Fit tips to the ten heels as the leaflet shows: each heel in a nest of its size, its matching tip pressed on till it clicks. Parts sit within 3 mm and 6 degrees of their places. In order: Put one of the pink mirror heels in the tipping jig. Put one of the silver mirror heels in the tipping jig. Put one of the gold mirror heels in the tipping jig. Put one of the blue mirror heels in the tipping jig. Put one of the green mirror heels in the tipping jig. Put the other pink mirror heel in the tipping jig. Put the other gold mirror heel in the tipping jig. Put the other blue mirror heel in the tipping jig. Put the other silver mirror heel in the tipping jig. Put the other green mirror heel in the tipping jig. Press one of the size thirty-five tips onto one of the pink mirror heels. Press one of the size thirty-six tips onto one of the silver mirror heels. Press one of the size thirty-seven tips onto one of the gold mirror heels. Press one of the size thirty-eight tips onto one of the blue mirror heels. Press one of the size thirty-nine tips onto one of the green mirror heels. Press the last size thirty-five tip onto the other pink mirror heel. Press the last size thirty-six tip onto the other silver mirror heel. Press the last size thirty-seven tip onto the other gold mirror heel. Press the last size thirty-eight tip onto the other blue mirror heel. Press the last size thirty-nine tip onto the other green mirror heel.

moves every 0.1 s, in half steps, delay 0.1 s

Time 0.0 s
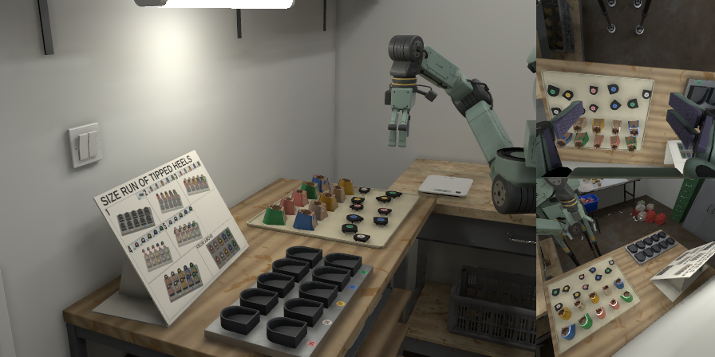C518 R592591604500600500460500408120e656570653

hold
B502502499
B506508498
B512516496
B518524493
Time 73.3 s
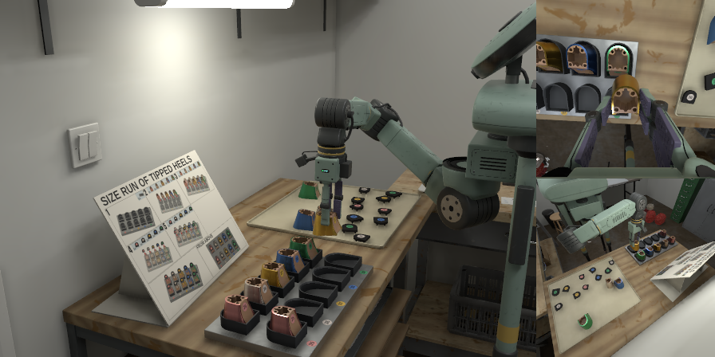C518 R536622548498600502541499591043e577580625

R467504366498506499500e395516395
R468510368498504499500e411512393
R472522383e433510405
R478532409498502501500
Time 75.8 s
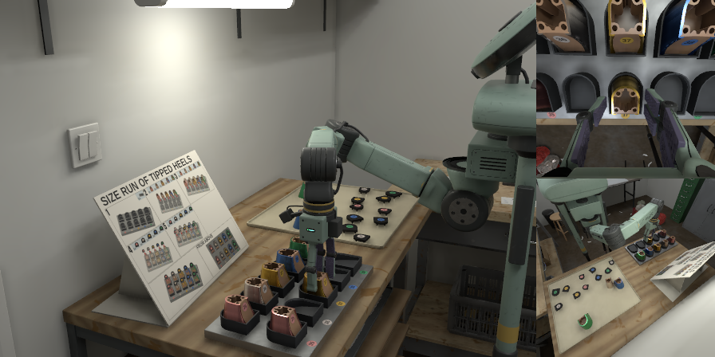C518 R526640506500600500546500589060e547587593

hold
R500476500
R500452506500498500500
R503446539498486501500
R505456574499472498503e526508561
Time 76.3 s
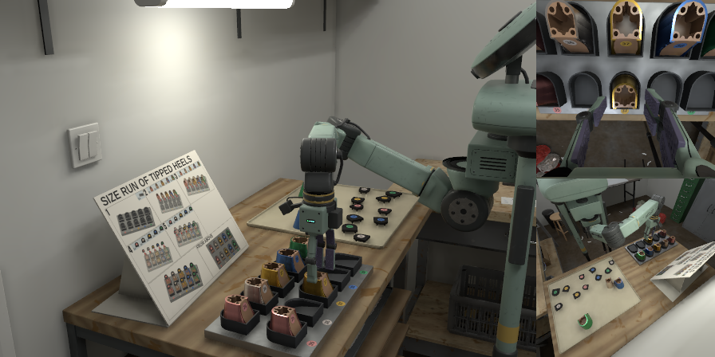C518 R526634507500600500544500590060e548585593

R503476591499452496500
R505490588499434496500
R504500584501424496500
R505502582501424496500e533520555
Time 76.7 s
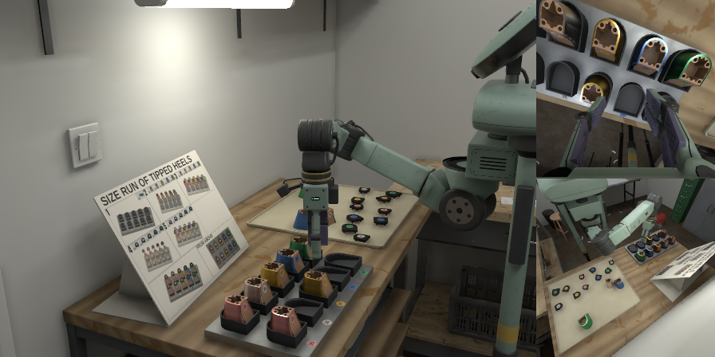C518 R527629525502600499508501600063e553589607

R505502582503424495500e545496554
R505500584503422497500e551490554
R504500580503424497500e551488548
R503500582503424495500e549498546
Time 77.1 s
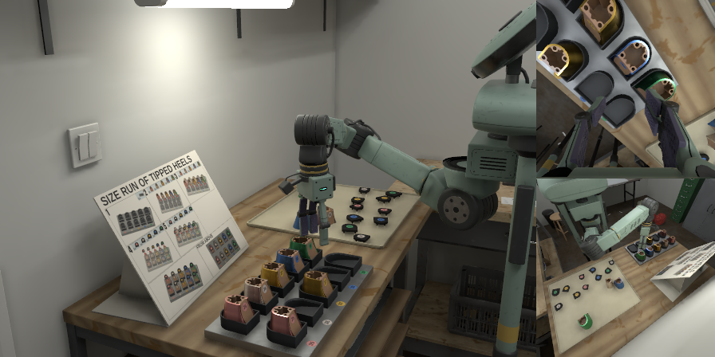C518 R528629542504600502455500589063e561591618

R504500580503424495500e550496542
R504500580503424497500e555490540
R505500582506424498500e559488539
R503500582506422498500e561488537
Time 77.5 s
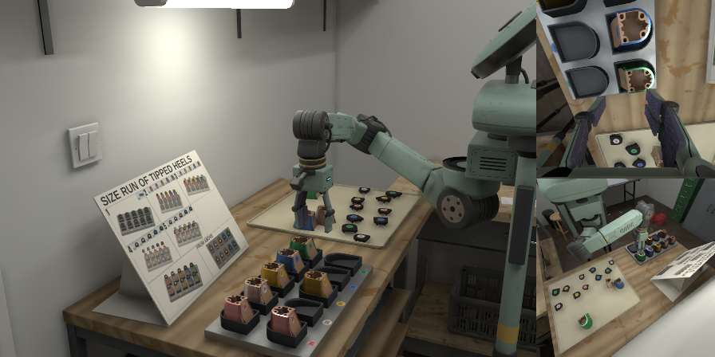C518 R529629558504600506415500553063e572590628

R502500580504424499500e556500534
R502500580504424499500e562500534
R504500580504424499500e567494531
R504500580506424500500e567498529
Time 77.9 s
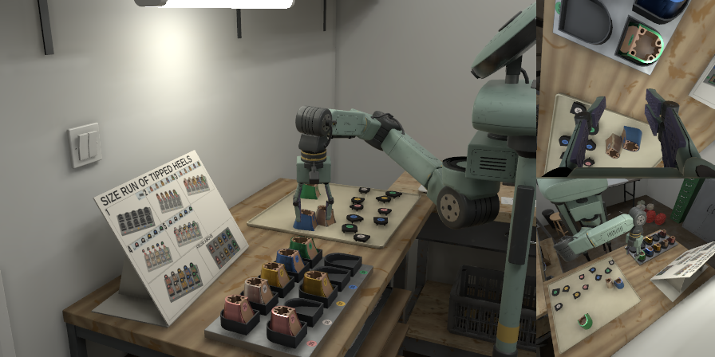C518 R530629576500600510400500501063e585590636

R504500580505424503500e568506528
R502500580504424501500e568512528
R503500582504422501500e572512525
R502500580505424503500e569516522
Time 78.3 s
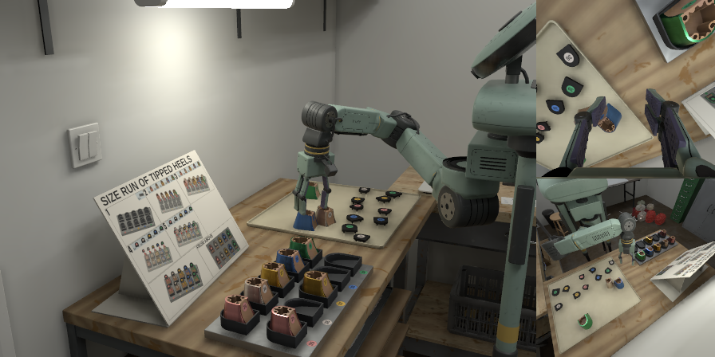C518 R530629592493599511414500449063e599591642

R504502580503424503500e572516519
R504506580503426503500e570522517
R503518582503436503500e561532516
R504528578503452503500e559520510
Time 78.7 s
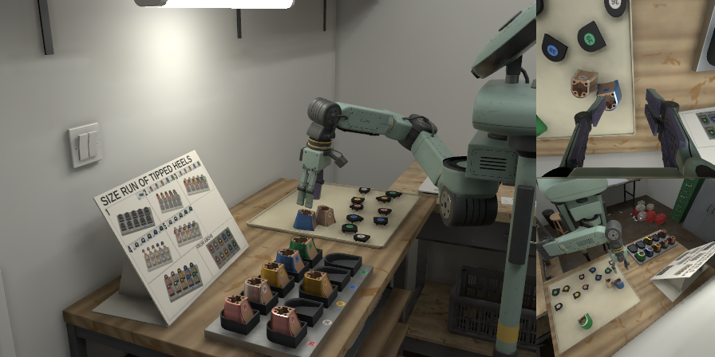C518 R531630609486599507452500412063e614595646

R502536556502472501500e543510504
R503534532e526510503
R501522510500498500500e507510502
hold
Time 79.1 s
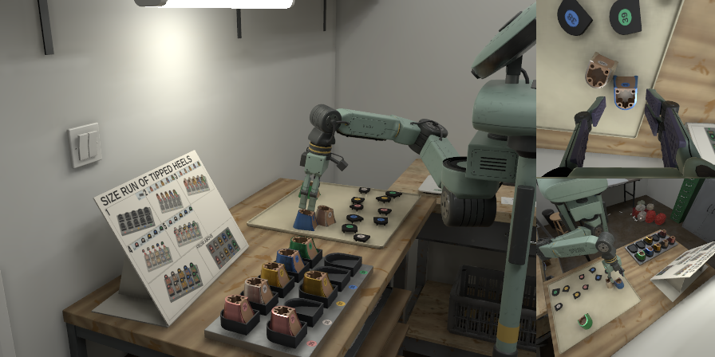C518 R532637619484599506468500405063e623599648

R500502500
hold
R500500500
hold
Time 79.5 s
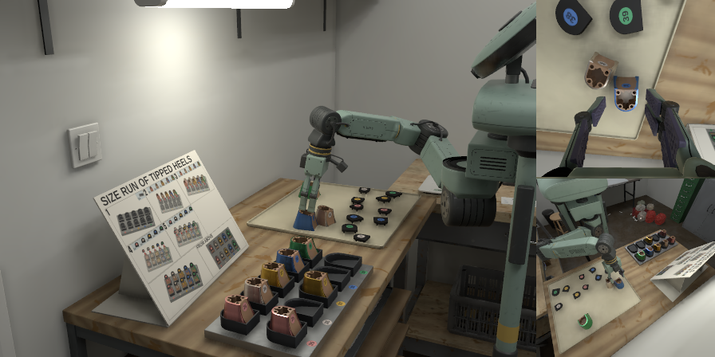C518 R532638619484599505467500405063e623599648

hold
R500498500
hold
hold
hold
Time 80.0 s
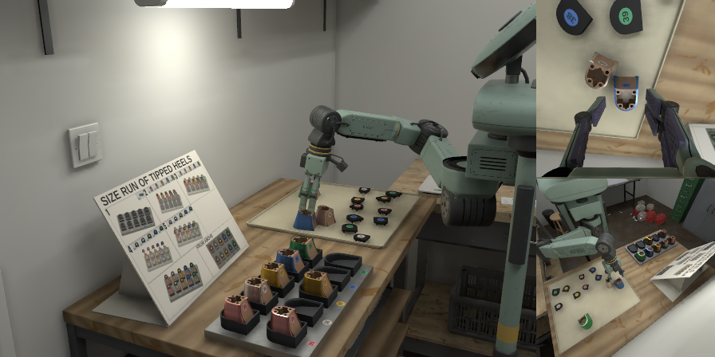C518 R532637619484599505467500405063e623599648

R498514501
R496528499
R496536499500502500500
R496534499500502500489
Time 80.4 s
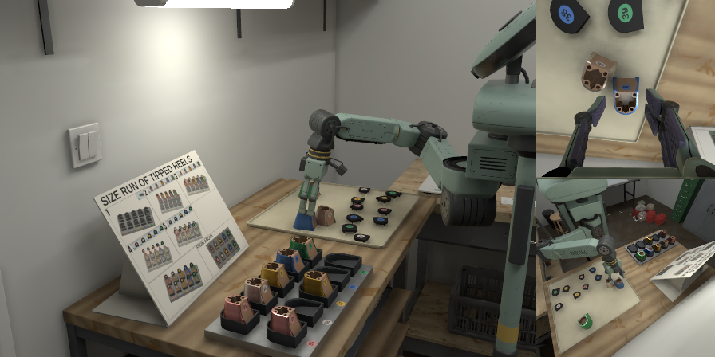C518 R531641619484599505467500406063e623600648

R496526501
R496518501
R498510501
hold
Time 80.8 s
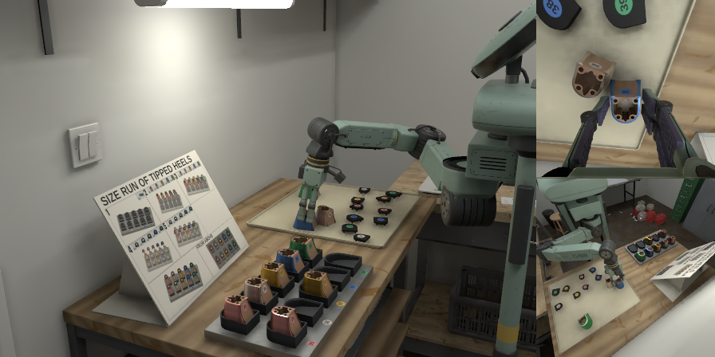C518 R530646619484599505466500406052e623603649

hold
R500500500500500500482
hold
hold
hold
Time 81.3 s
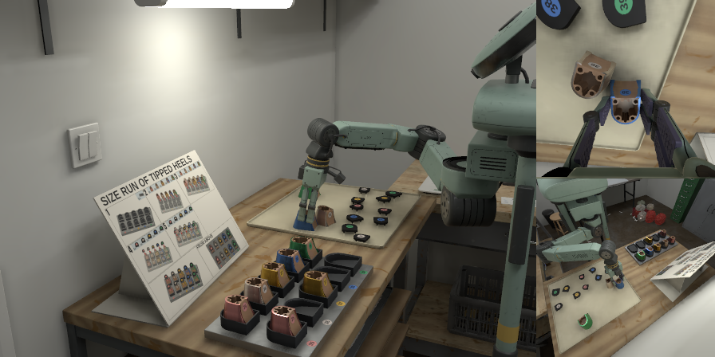C518 R530646619484599505466500406046e623603649

hold
hold
hold
hold
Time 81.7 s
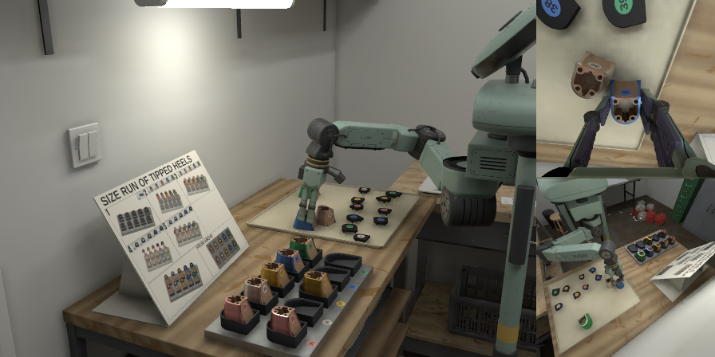C518 R530646619484599505467500406045e623603649

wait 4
R500476500
R500448500
R502414491
R502400479499502498500
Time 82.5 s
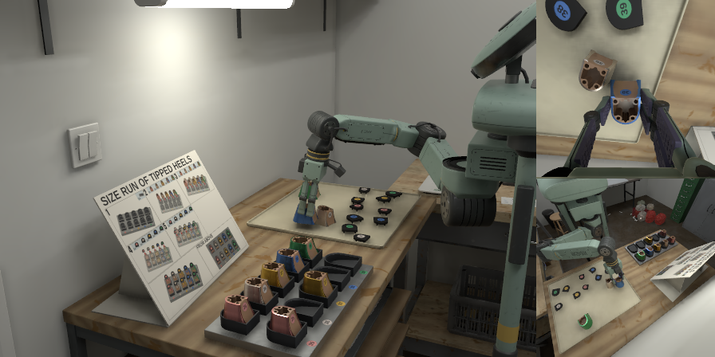C518 R530639619484599505466500406045e622601648

R502412441499504496500
R505436401498504494500
R505468374498504492500
R507488365498506492500
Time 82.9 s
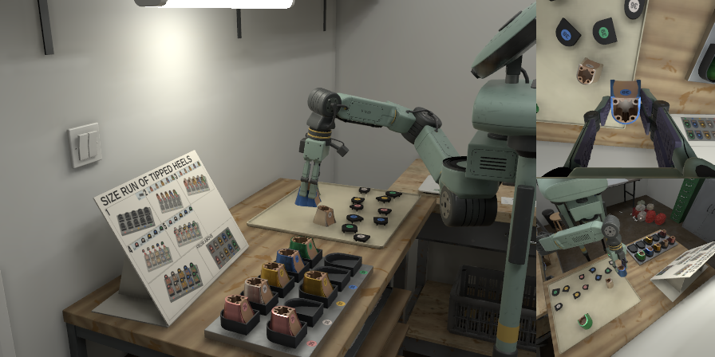C518 R531623605487599505464500407045e616589644

R506500363496506493500
R506502363496506493500e414480471
R508502360494506493500e404486463
R508502360496506493500e392500458
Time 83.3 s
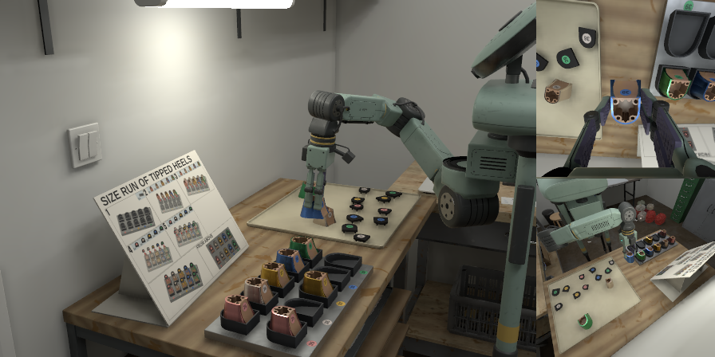C518 R532622576492600504460501408045e601581638

R508502360496506493500e393494446
R506502361494506493500e384506438
R506504363494506493500e394500429
R506510371494504493500e397514424
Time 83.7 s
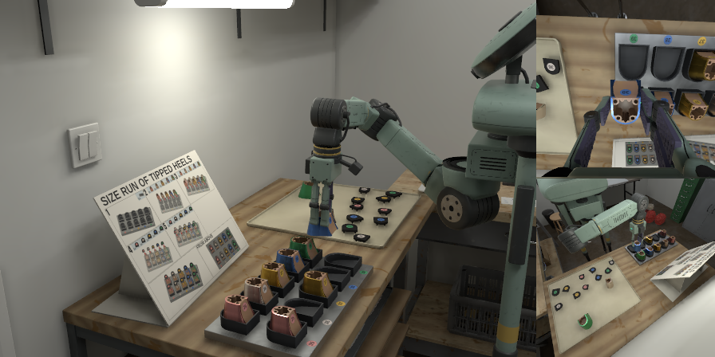C518 R534622548497600502456500410045e579580627

R505520388496504495500e415514429
R504534405e435512440
R504540441
R502538470498500501500
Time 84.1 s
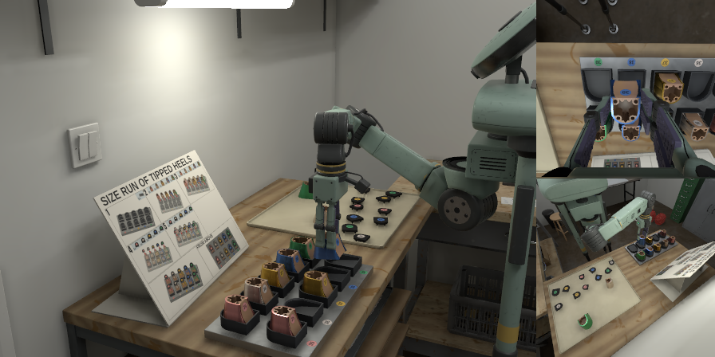C518 R535627526501600501454501411045e561581612

R500524492
hold
hold
hold
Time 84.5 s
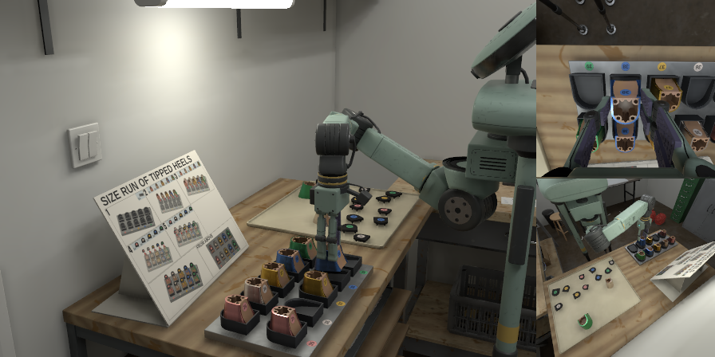C518 R535631524500600500454500411045e558583610

R498510501
R500520500
R500530500
R500532500
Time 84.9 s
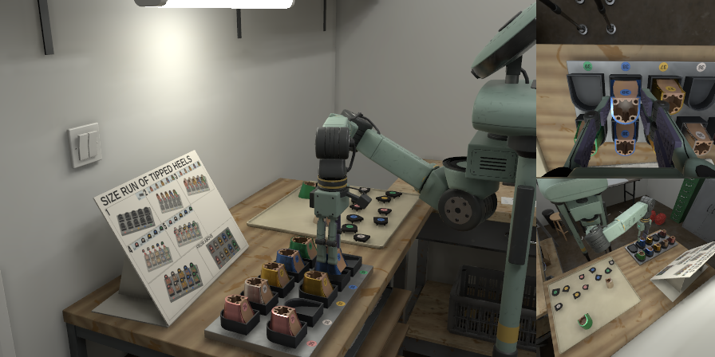C518 R535634524500600500454500411045e558584610

R500528500
R500520500
R500510500
R500506500500500500517
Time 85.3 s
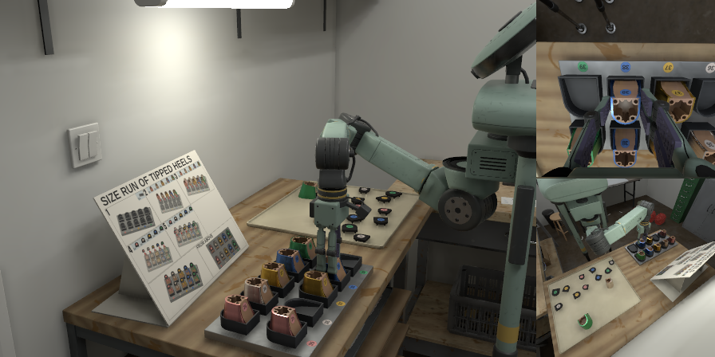C518 R535639524500600500454500411045e557586611

hold
hold
hold
hold
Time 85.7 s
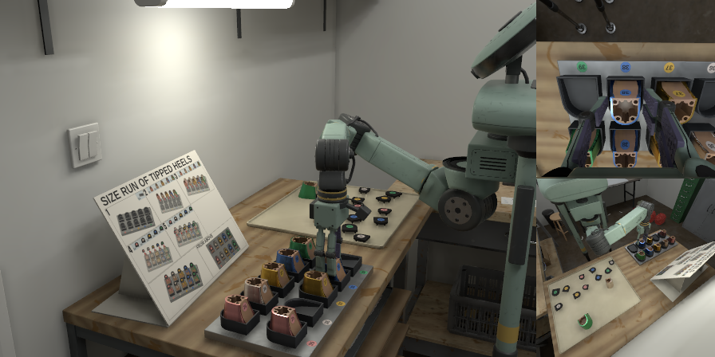C518 R535640524500600500454500411061e557586611

hold
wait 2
R500476500
R500454508
R503446541500502500500
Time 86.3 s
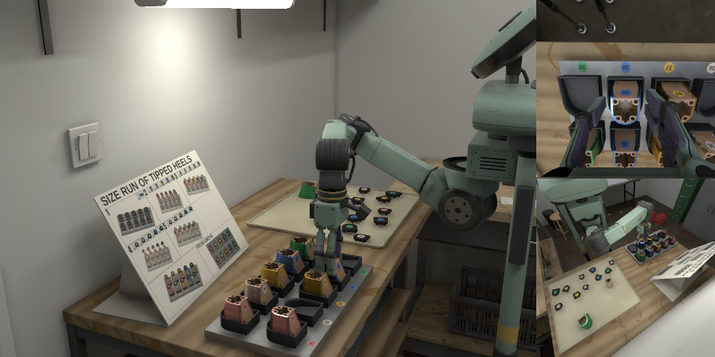C518 R535638524500600500454500411062e557586611

R508456579501504502495
R513476609503506503500
R513490625504510505500
R513500632504512507500
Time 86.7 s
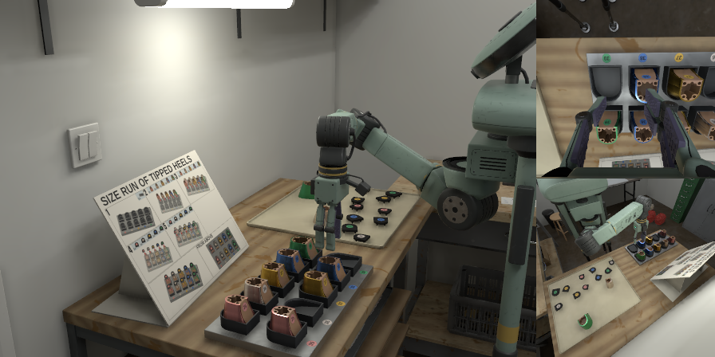C518 R536629538499600500452500412059e567585621

R513502632506512507500
R513502632506510505500e605528568
R513500632506510505500e622504554
R515500631506512507500e625502543
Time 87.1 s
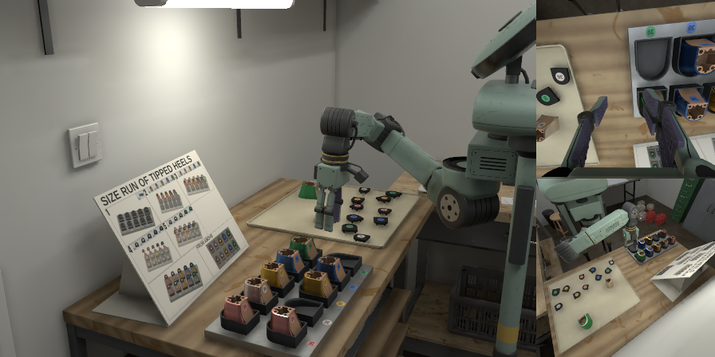C518 R539629565494600503445499416057e588592638

R516500633508512506500e626498532
R514502633508512506500e621500521
R513500632506510507500e610504512
R512504630506510507500e609496502
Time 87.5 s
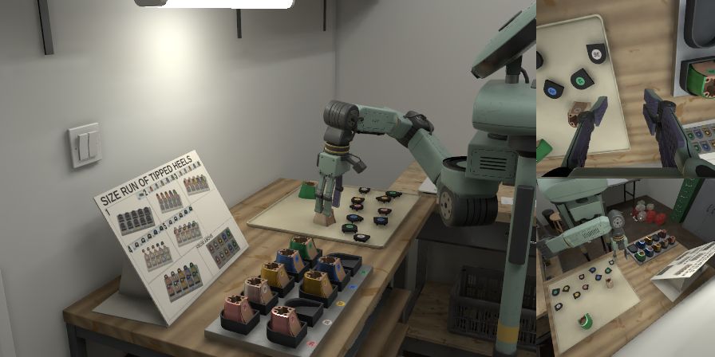C518 R542629592490599507439500421057e614592645

R513508623506510505500e591502499
R511518611506510505500
R508528585505506503500
R505536555
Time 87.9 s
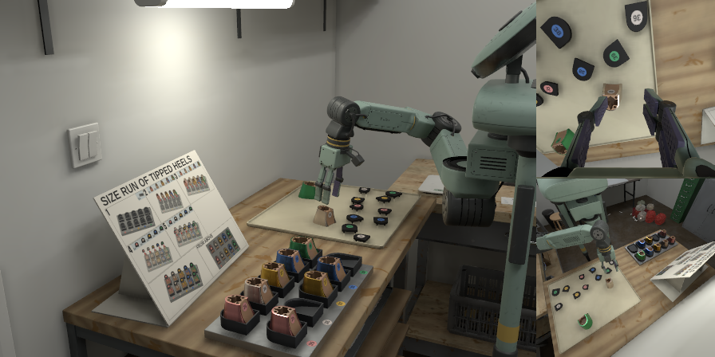C518 R545631617486598511433499426057e633594646

R501534527
R501524510
R499510502
hold
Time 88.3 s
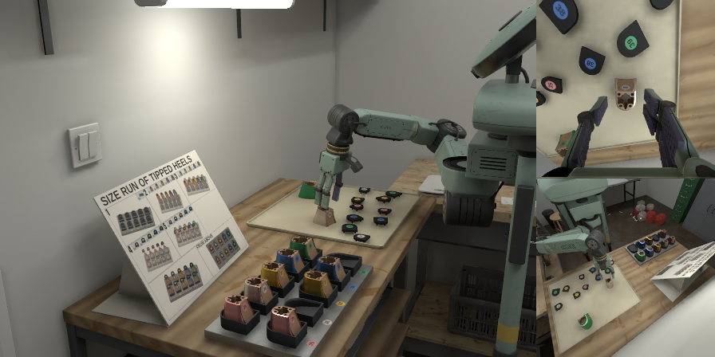C518 R546637625486598512432500426057e637599647

hold
R498514501
R495526504
R495536504
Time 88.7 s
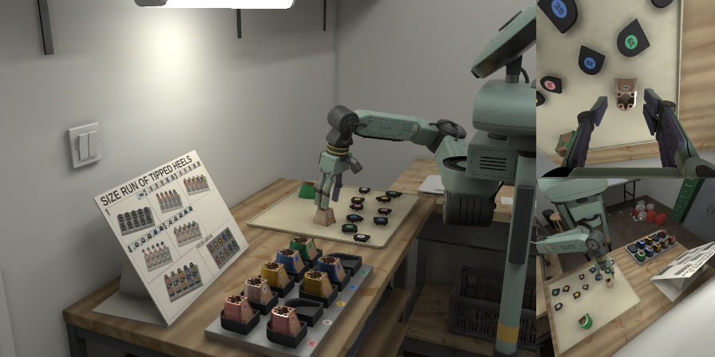C518 R546638625486598513432500426057e637599647

R495534504500500500489
R497528503
R497518503
hold
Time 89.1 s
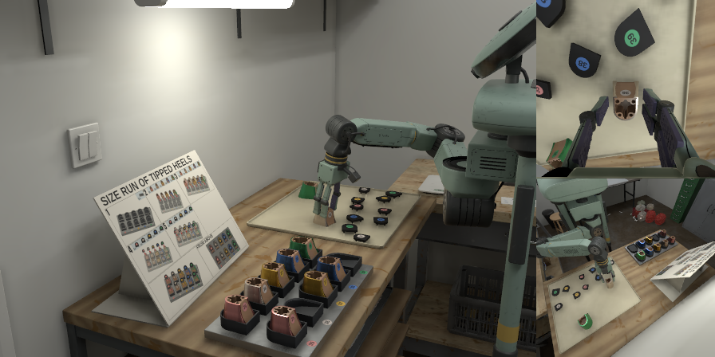C518 R544645626487598513432500426051e636603648

hold
R500500500
R500500500500500500482
hold
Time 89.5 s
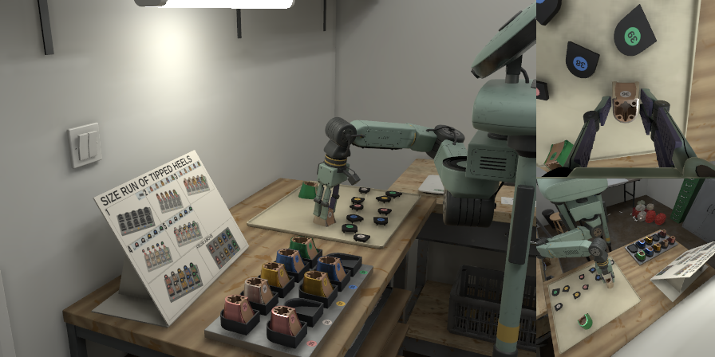C518 R544646626486598513432500426046e636603648

hold
hold
hold
hold
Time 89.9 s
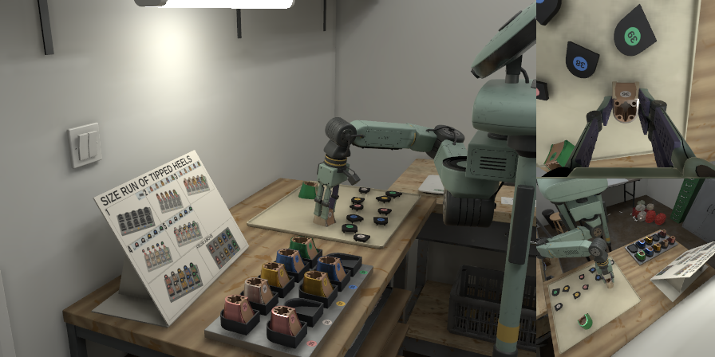C518 R544646626486598513432500426040e636603648

hold
hold
R500476500
R499446498
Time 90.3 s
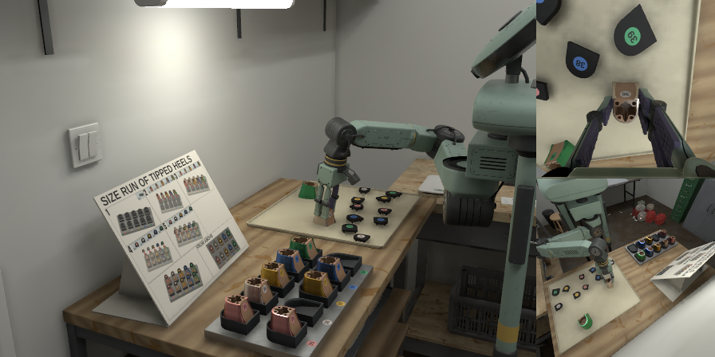C518 R544646626487598513432500426040e636603648

R498414492
R495398476498498499500
R486410437498496499500
R479438400497494497500
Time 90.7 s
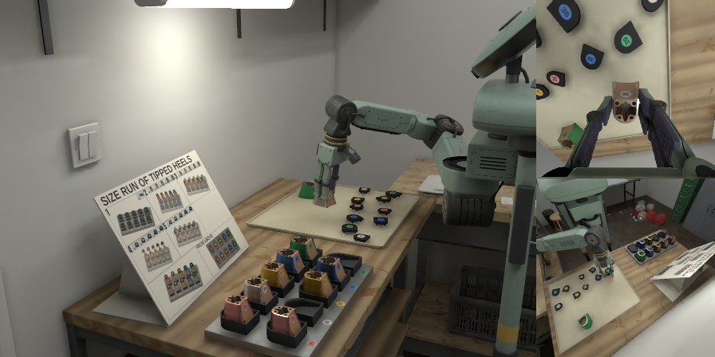C518 R544628623486598512433500426040e634595646

R474470374498492494500
R474490366496492495500e417452478
R473500364494492495500e413454473
R473500362494492495500e402464470
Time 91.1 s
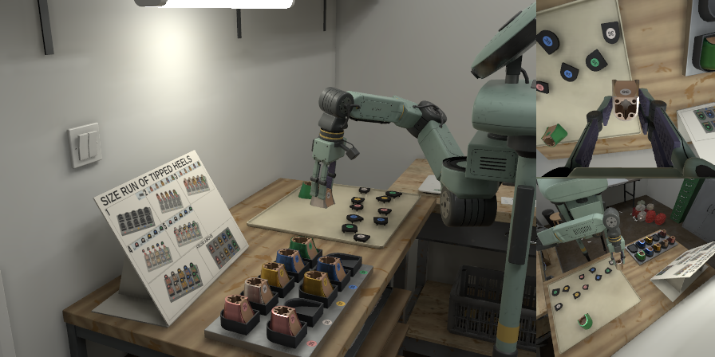C518 R539622597489599510437501423040e619584642

R472500360494492495500e381488470
R472502360495492497500e375498463
R473502364495492497500e370508454
R473502362494490495500e376498440
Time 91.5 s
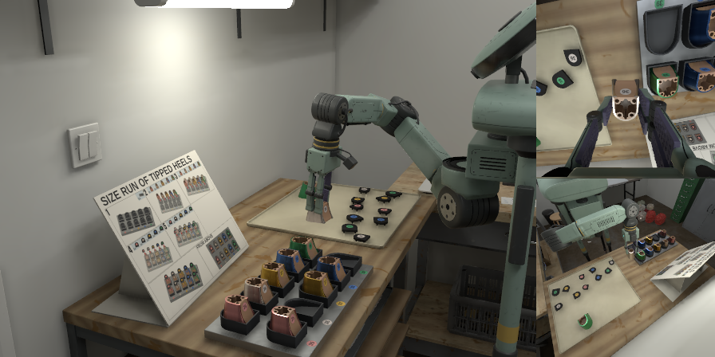C518 R533622569492599507441501419040e596580635

R472502360494490495500e373510426
R471500363495492497500e382508417
R472500367495492497500
R473500364496492495500
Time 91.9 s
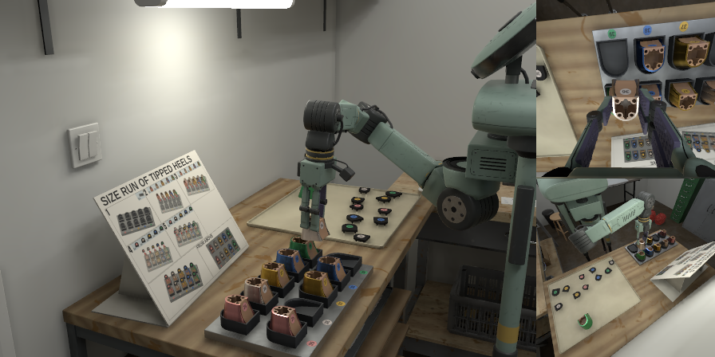C518 R527622541495600504446500416040e570580621

R473502362496492495500e408514391
R472502360495492497500e415522385
R473506362495492497500e431516383
R472508368496494499500
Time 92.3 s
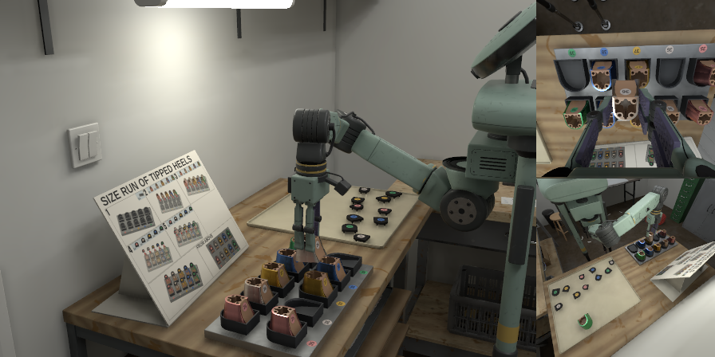C518 R522622513499600502451501413040e552581598

R477520384498496499500
R480534410
R486542444498498501500
R492540471
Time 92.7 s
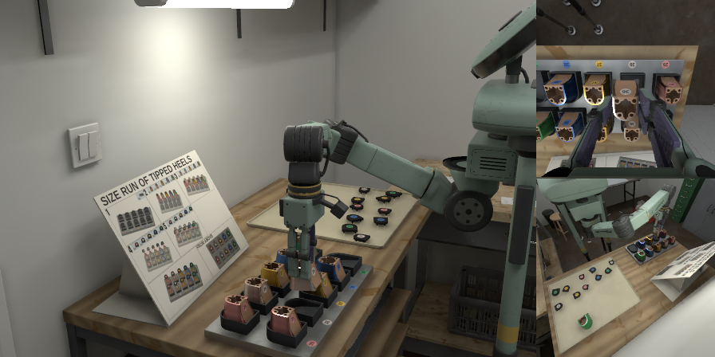C518 R517627490501600501454501411040e543583576

R495524491
R498508499
hold
hold
R499500502
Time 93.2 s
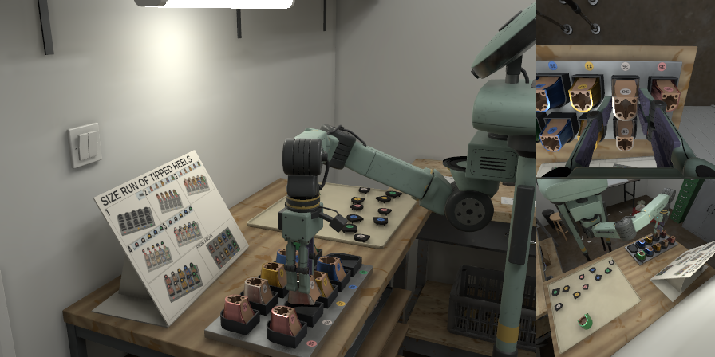C518 R517631488500600500454500411040e541586574

R497500503
R495504504
R494508502500502500500
R498516501
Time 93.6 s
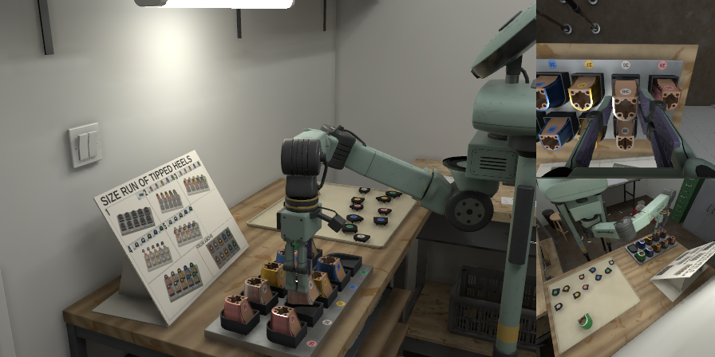C518 R516632489500600500454500411040e541586574

R500524500
R501528502
R501528502
R500522500
